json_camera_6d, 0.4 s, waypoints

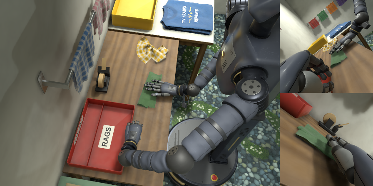R 107 20 1603, -49 37 79, -83 -46 -30, 30, tips 56 104 74, 27 144 97, 4 153 102, -17 142 101, -40 123 85. L -6 188 1343, 8 6 100, -19 98 -5, 10, tips 15 -35 125, 21 -60 125, 4 -60 125, -13 -60 122, -28 -62 109. Base. Camera 2099, 3 -54 -84
{"right": {"position": [0.107, 0.020, 1.603], "rotation": [-0.255, 0.807, -0.533, -0.832, -0.464, -0.304], "gripper": 0.030, "thumb": [0.056, 0.104, 0.074], "index": [0.027, 0.144, 0.097], "middle": [0.004, 0.153, 0.102], "ring": [-0.017, 0.142, 0.101], "little": [-0.040, 0.123, 0.085]}, "left": {"position": [-0.006, 0.188, 1.343], "rotation": [0.979, 0.185, -0.087, -0.190, 0.981, -0.048], "gripper": 0.010, "thumb": [0.015, -0.035, 0.125], "index": [0.021, -0.060, 0.125], "middle": [0.004, -0.060, 0.125], "ring": [-0.013, -0.060, 0.122], "little": [-0.028, -0.062, 0.109]}, "base": [0.000, 0.000, 0.000]}

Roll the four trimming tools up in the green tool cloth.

{"right": {"position": [0.106, 0.022, 1.606], "rotation": [-0.255, 0.807, -0.533, -0.832, -0.464, -0.304], "gripper": 0.030, "thumb": [0.056, 0.104, 0.074], "index": [0.027, 0.144, 0.097], "middle": [0.004, 0.153, 0.102], "ring": [-0.017, 0.145, 0.097], "little": [-0.040, 0.123, 0.085]}, "left": {"position": [-0.006, 0.188, 1.343], "rotation": [0.979, 0.185, -0.087, -0.190, 0.981, -0.048], "gripper": 0.010, "thumb": [0.015, -0.034, 0.125], "index": [0.021, -0.059, 0.125], "middle": [0.004, -0.060, 0.125], "ring": [-0.013, -0.061, 0.122], "little": [-0.028, -0.063, 0.109]}, "base": [0.000, 0.000, 0.000]}
